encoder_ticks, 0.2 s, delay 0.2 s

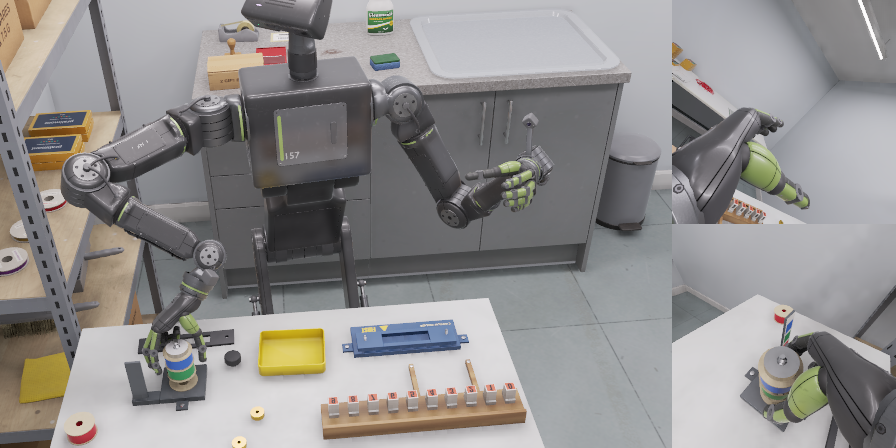R joints 90 59 -122 121 -148 87 -12, 462 -344 915, 47 7 -88, 14 -99 0, 74, tips 15 2 124, 24 91 126, 7 92 125, -10 40 66, -22 39 60. L joints 11 24 36 118 100 -63 39, 431 293 1227, 24 -97 9, -92 -26 -29, 96, tips 15 12 123, 21 -106 124, 4 -106 125, -13 -107 122, -28 -104 102. Torso joints 470. Base. Camera 1606 -220 2023, -80 14 -58, 19 98 -3
3072,2722,660,3421,362,3040,1915,74,15,2,124,24,91,126,7,92,125,-10,40,66,-22,39,60,2176,2324,2455,3391,3182,1330,2490,96,15,12,123,21,-106,124,4,-106,125,-13,-107,122,-28,-104,102,470,0,0,2048

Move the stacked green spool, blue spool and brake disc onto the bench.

3071,2719,663,3416,367,3042,1916,68,15,7,124,24,87,126,7,87,125,-10,40,66,-21,39,60,2177,2323,2455,3390,3181,1330,2490,96,15,12,123,21,-106,124,4,-106,125,-13,-107,122,-28,-104,102,470,0,0,2048
